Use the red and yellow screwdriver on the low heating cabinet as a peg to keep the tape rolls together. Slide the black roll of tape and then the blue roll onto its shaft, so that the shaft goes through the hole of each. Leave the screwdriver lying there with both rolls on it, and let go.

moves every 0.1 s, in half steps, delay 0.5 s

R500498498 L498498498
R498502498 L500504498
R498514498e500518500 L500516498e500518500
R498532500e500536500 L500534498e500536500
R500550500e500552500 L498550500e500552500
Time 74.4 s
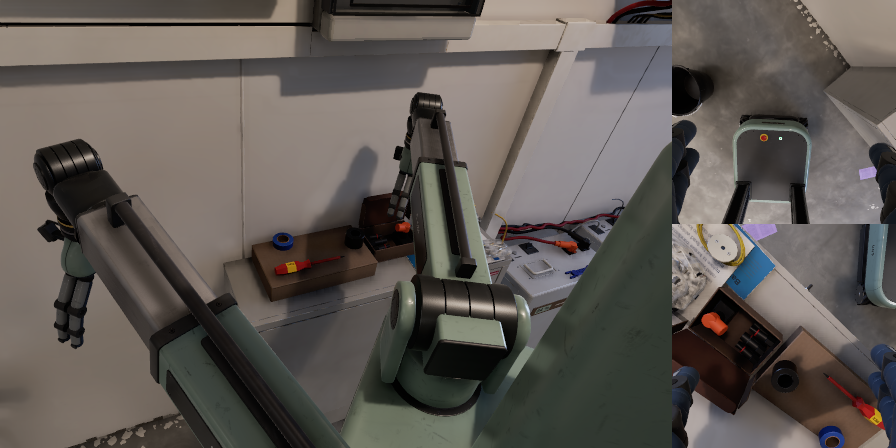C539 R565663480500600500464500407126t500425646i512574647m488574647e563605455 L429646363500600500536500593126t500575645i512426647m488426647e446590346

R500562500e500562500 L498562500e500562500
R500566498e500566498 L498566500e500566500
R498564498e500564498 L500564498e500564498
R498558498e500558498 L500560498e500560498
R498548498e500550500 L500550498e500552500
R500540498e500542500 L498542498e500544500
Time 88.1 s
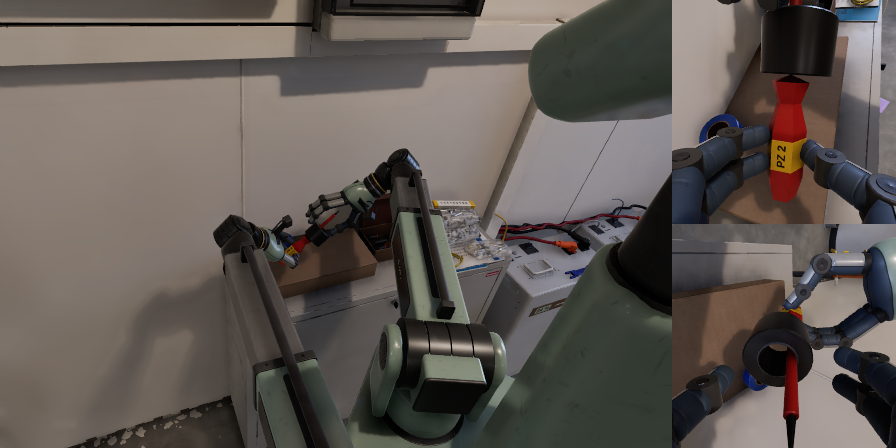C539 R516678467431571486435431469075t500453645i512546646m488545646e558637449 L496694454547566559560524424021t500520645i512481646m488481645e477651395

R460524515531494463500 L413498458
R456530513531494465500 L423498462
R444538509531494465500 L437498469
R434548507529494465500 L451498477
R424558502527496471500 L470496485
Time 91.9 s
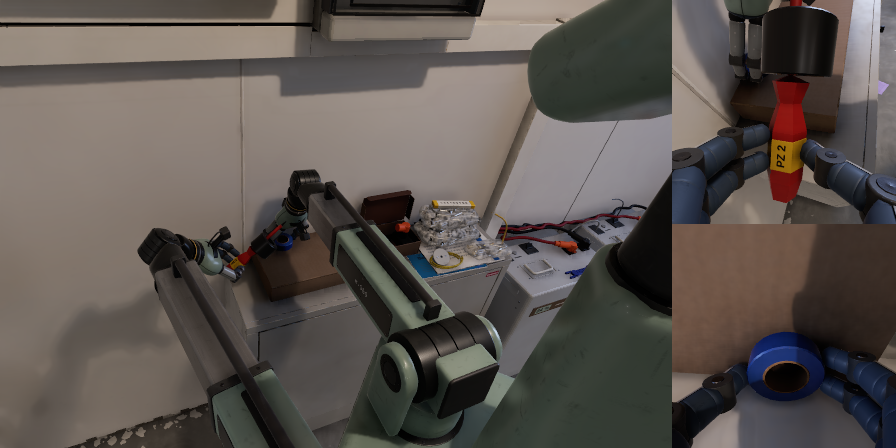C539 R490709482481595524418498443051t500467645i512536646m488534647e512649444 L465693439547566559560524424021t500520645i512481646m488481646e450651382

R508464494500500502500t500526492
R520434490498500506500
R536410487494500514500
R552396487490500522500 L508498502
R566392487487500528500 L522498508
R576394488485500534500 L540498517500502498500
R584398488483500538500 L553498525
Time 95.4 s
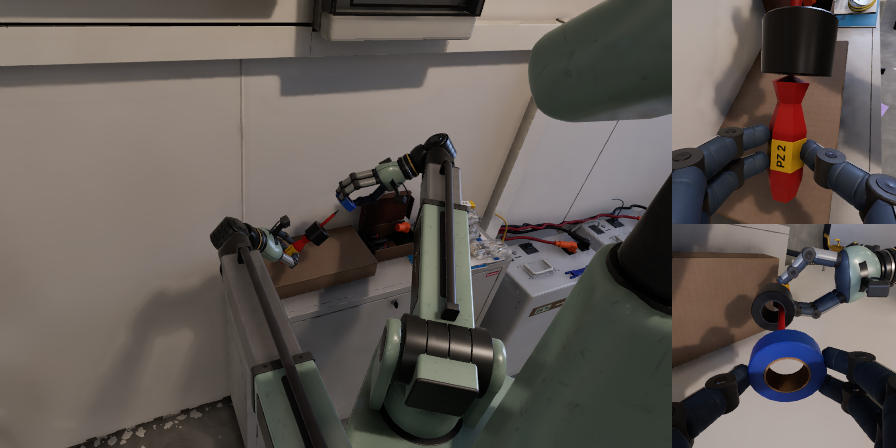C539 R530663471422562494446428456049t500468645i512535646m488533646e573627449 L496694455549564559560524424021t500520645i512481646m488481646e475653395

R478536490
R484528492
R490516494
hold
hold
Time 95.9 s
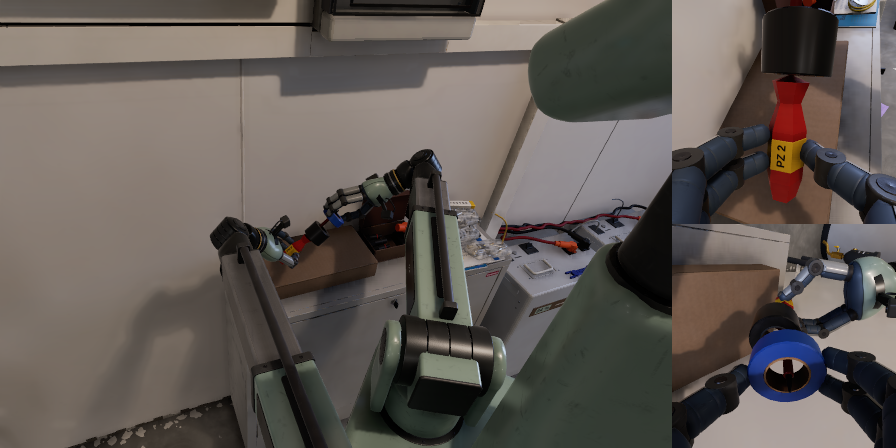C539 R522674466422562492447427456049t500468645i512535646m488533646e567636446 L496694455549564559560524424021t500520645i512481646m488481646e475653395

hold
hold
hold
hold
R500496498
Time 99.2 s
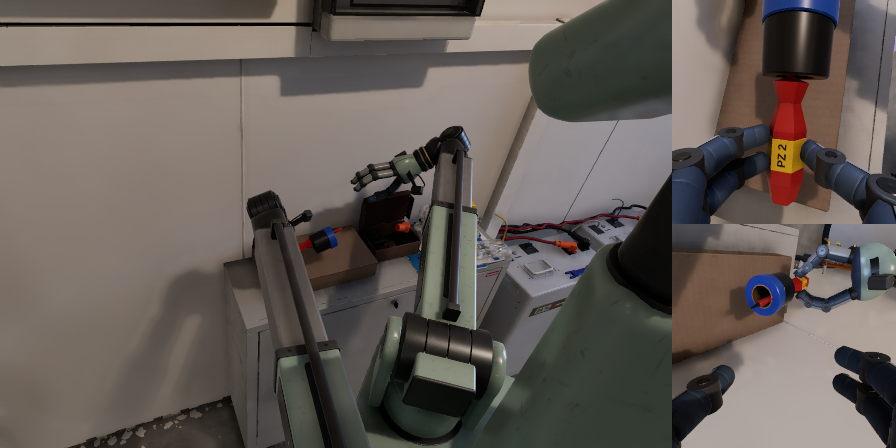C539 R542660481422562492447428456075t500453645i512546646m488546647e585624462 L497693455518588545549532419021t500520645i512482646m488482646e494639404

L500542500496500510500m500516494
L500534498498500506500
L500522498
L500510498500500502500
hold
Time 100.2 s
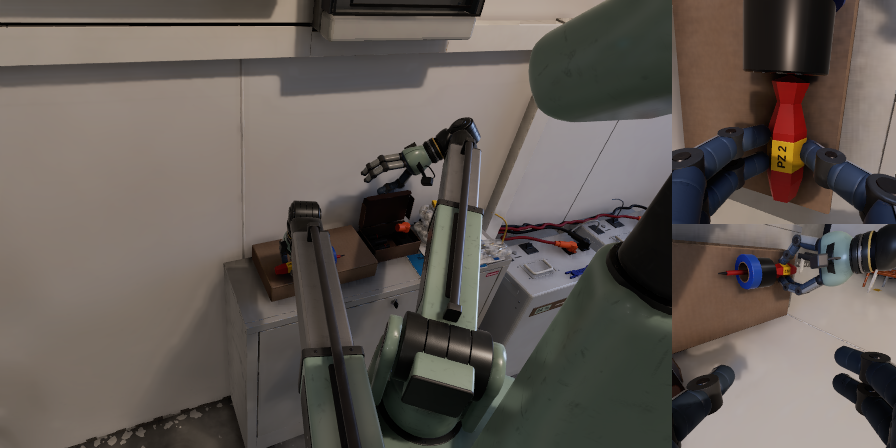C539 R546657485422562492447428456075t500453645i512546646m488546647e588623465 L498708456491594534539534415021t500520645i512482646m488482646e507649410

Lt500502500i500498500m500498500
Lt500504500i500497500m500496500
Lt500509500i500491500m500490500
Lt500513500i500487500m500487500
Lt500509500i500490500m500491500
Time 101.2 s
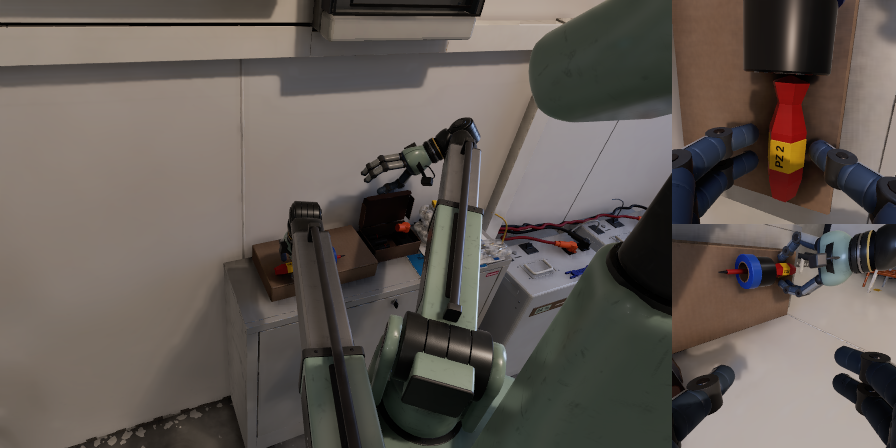C539 R546657485422562492447428456075t500453645i512546646m488546647e588623465 L498708455491594533539534415044t500530645i512469646m488469646e507649410

L494426494
L488398486t500499500
L483388478t500498500
L479390470
L475402465
L475420465t500499500
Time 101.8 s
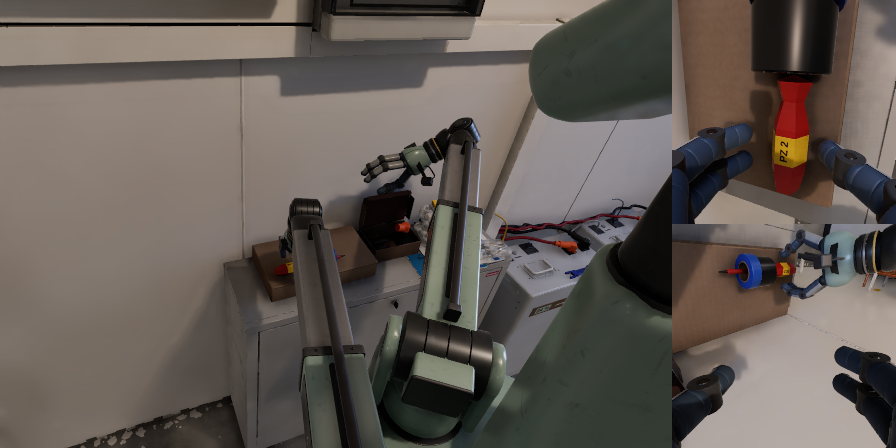C539 R546658485422562492447428456075t500453645i512546646m488546647e588623465 L498702455491594533539534415050t500536646i512468646m488468646e506644410

L479442474
L488468484
hold
hold
hold
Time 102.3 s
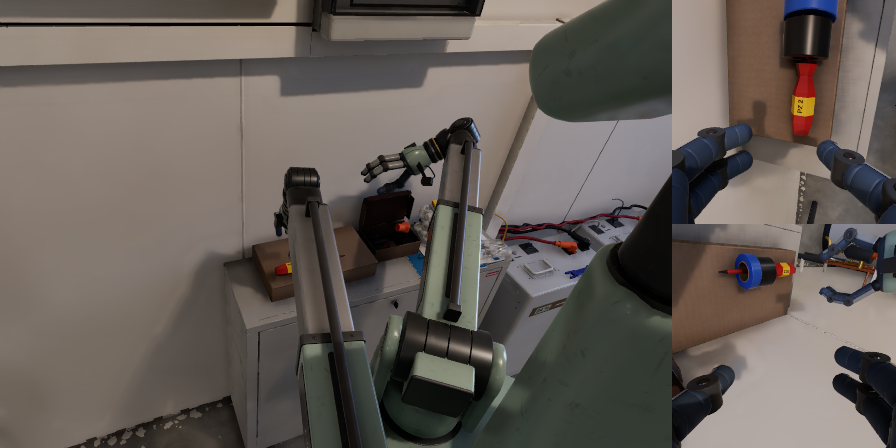C539 R546657485422562492447428456075t500453645i512546646m488546647e588623465 L493681449491594534539534415048t500534646i512468646m488468646e503626404

hold
hold
hold
hold
hold
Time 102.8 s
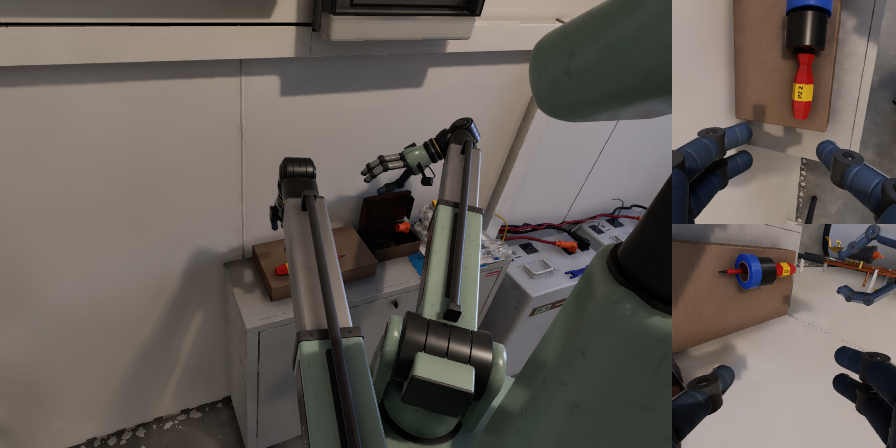C539 R546657485422562492447428456075t500453645i512546646m488546647e588623465 L492677447491594533539534415048t500533646i512468646m488468646e502622402

hold
hold
hold
hold
hold
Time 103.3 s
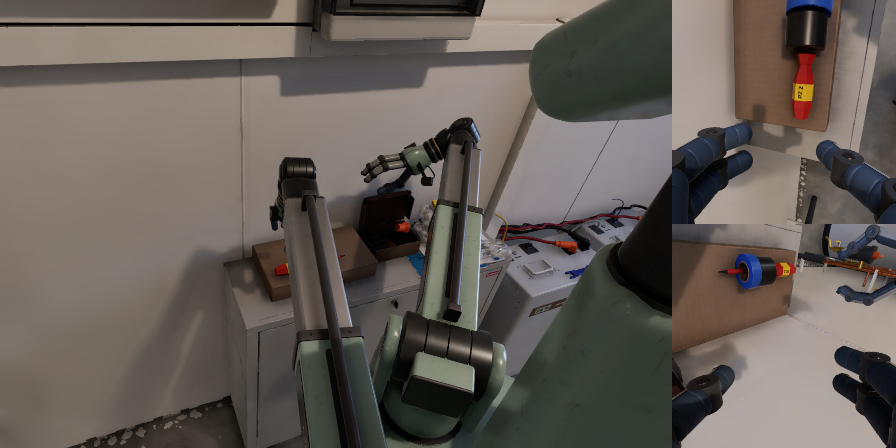C539 R546657485422562492447428456075t500453645i512546646m488546647e588623465 L492677447491594533539534415048t500533646i512468646m488468646e502622402

done
